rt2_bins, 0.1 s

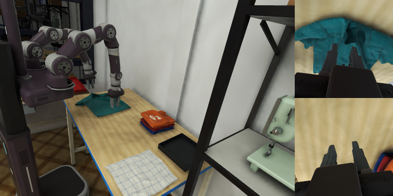R 405 -209 142, 0 0 -100, 100 -1 0, 35. L 495 234 108, 0 -27 -96, 100 -8 2, 28. Base. Camera -302 -1049 711, 72 56 -41, 65 -75 11

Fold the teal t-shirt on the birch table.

0 128 128 128 128 128 128 159 128 128 128 128 128 128 180 128 128 128
